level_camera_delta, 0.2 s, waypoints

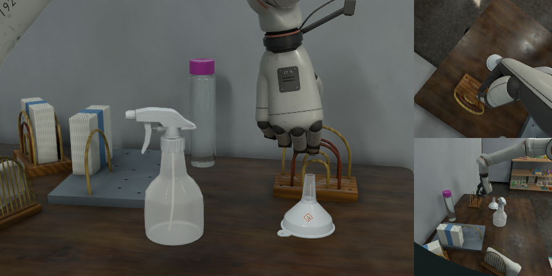R 187 294 1000, 24 76 61, -4 63 -77, 0, tips 23 56 176, 23 77 178, 9 64 89, -15 61 80, -31 59 73. Camera 400, 0 27 96, 100 1 0

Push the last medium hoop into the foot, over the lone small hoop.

R500505500t502510497i502489496m500500500r500500500l501499500
